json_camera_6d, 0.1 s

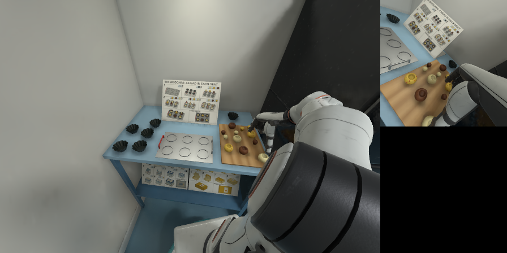R 353 62 657, 0 78 63, -17 -62 76, 97, tips 21 -16 175, 22 143 178, 9 62 106, -14 57 94, -30 55 85. Base. Head -10 39. Camera 1441, 0 -78 -63
{"arm": {"position": [0.353, 0.062, 0.657], "rotation": [-0.985, 0.109, -0.135, -0.173, -0.620, 0.765], "gripper": 0.097, "thumb": [0.021, -0.016, 0.175], "index": [0.022, 0.143, 0.178], "middle": [0.009, 0.062, 0.106], "ring": [-0.014, 0.057, 0.094], "little": [-0.030, 0.055, 0.085]}, "base": [0.000, 0.000, 0.000], "head": [-0.175, 0.681]}

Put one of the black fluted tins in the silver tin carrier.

{"arm": {"position": [0.352, 0.048, 0.679], "rotation": [-0.985, 0.109, -0.135, -0.174, -0.620, 0.765], "gripper": 0.087, "thumb": [0.021, -0.007, 0.176], "index": [0.022, 0.136, 0.178], "middle": [0.009, 0.062, 0.106], "ring": [-0.014, 0.057, 0.094], "little": [-0.030, 0.055, 0.085]}, "base": [0.000, 0.000, 0.000], "head": [-0.175, 0.681]}
